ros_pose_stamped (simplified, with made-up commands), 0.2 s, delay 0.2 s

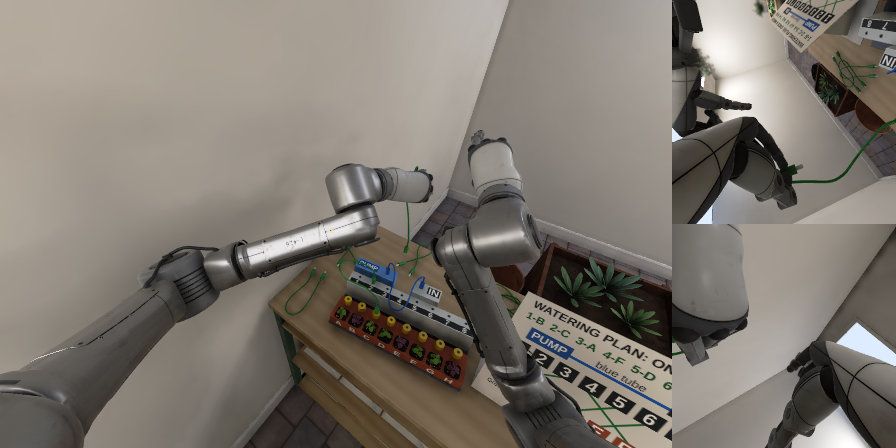R 645 -311 527, 76 -51 -41, 58 24 78, 74, tips 9 -10 133, 16 113 134, 6 47 80, -11 43 71. L 699 -182 445, 90 -27 -34, 29 96 0, 0, tips 18 -39 122, 19 -61 124, 7 -49 68, -11 -47 60. Base. Head 0 42. Camera 140 -1 817, 74 0 -67, 0 -100 0
right_pose: {position: {x: 0.6453, y: -0.3106, z: 0.5266}, orientation: {x: 0.604, y: 0.582, z: 0.115, w: 0.532}}
right_gripper: {position: 0.0735}
right_thumb: {thumb_x: 0.0088, thumb_y: -0.0099, thumb_z: 0.1327}
right_index: {index_x: 0.0163, index_y: 0.1125, index_z: 0.1338}
right_middle: {middle_x: 0.0063, middle_y: 0.0471, middle_z: 0.0804}
right_ring: {ring_x: -0.0107, ring_y: 0.0432, ring_z: 0.0711}
left_pose: {position: {x: 0.6990, y: -0.1822, z: 0.4451}, orientation: {x: 0.118, y: 0.811, z: -0.083, w: 0.567}}
left_gripper: {position: 0.0000}
left_thumb: {thumb_x: 0.0178, thumb_y: -0.0394, thumb_z: 0.1219}
left_index: {index_x: 0.0189, index_y: -0.0612, index_z: 0.1237}
left_middle: {middle_x: 0.0072, middle_y: -0.0490, middle_z: 0.0675}
left_ring: {ring_x: -0.0108, ring_y: -0.0471, ring_z: 0.0602}
base: {forward: 0.0000, left: 0.0000, turn_left: 0.000}
head: {pan: 0.001, tilt: 0.733}

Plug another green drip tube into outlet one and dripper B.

right_pose: {position: {x: 0.6453, y: -0.3105, z: 0.5266}, orientation: {x: 0.604, y: 0.583, z: 0.115, w: 0.532}}
right_thumb: {thumb_x: 0.0087, thumb_y: -0.0098, thumb_z: 0.1327}
right_index: {index_x: 0.0161, index_y: 0.1127, index_z: 0.1337}
right_middle: {middle_x: 0.0063, middle_y: 0.0472, middle_z: 0.0799}
right_ring: {ring_x: -0.0107, ring_y: 0.0433, ring_z: 0.0710}
left_pose: {position: {x: 0.6990, y: -0.1821, z: 0.4452}, orientation: {x: 0.118, y: 0.811, z: -0.083, w: 0.567}}
left_thumb: {thumb_x: 0.0189, thumb_y: -0.0525, thumb_z: 0.1162}
left_index: {index_x: 0.0212, index_y: -0.0497, index_z: 0.1181}
left_middle: {middle_x: 0.0072, middle_y: -0.0490, middle_z: 0.0677}
left_ring: {ring_x: -0.0108, ring_y: -0.0471, ring_z: 0.0603}
head: {pan: -0.002, tilt: 0.733}
